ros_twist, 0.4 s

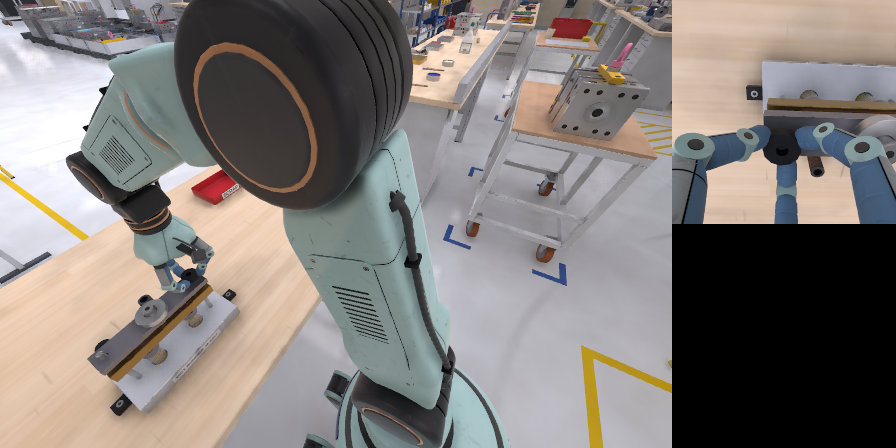R 408 -20 1021, 1 1 -100, 56 83 1, 22, tips 0 -21 144, 15 10 144, -15 11 145. Base. Head -66 45. Camera 9 136 1467, 29 -65 -70, -92 -40 0

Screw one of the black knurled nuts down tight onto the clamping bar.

twist: {linear: {x: 0.002, y: 0.000, z: -0.001}, angular: {x: 0.02, y: 0.01, z: -2.22}}
gripper: {position: 0.028}
thumb: {thumb_x: 0.000, thumb_y: 0.000, thumb_z: 0.000}
index: {index_x: 0.000, index_y: 0.000, index_z: 0.000}
middle: {middle_x: -0.002, middle_y: -0.004, middle_z: 0.000}
cmd_vel: {linear: {x: 0.000, y: 0.000}, angular: {z: 0.000}}
head: {pan: 0.00, tilt: 0.00}
